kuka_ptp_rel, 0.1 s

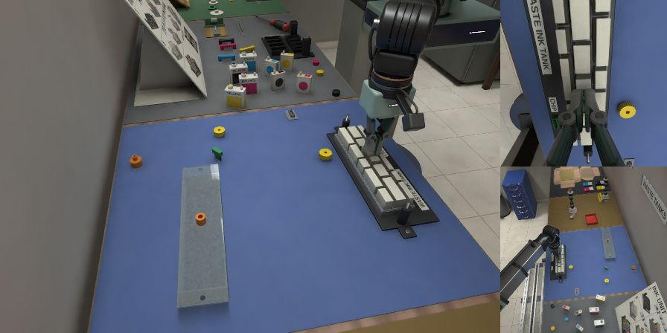R joints 37 94 123 124 0 -94 -37, 616 -420 58, 0 0 -100, 0 -100 0, 1. Torso joints 567. Base. Camera 1093 -734 480, -74 11 -66, 17 98 -2

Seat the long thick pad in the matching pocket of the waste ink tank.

GRIP(1.4)
